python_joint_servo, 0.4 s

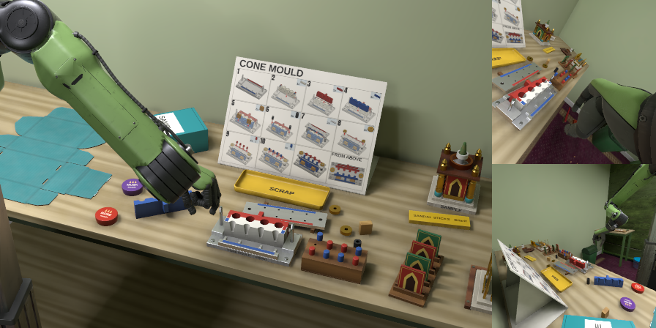R joints -41 47 126 -104 121, 178 -442 169, -9 -11 -99, -11 -99 12, 17, tips 15 24 125, 15 69 125, 7 44 74, -10 40 66. Torso joints 890. Base. Camera -1080 -625 1180, 82 6 -57, 7 -100 1
arm.servo_j([-0.712, 0.825, 2.195, -1.822, 2.117])
arm.gripper.move(0.017)
arm.move_thumb(0.015, 0.024, 0.125)
arm.move_index(0.015, 0.069, 0.125)
arm.move_middle(0.007, 0.044, 0.074)
arm.move_ring(-0.010, 0.040, 0.066)
torso.move(0.890)
base.move(0.000, 0.000, 0.000)

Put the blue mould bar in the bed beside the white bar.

arm.servo_j([-0.707, 0.821, 2.194, -1.825, 2.111])
arm.move_ring(-0.010, 0.040, 0.065)
base.move(0.000, 0.000, 0.102)
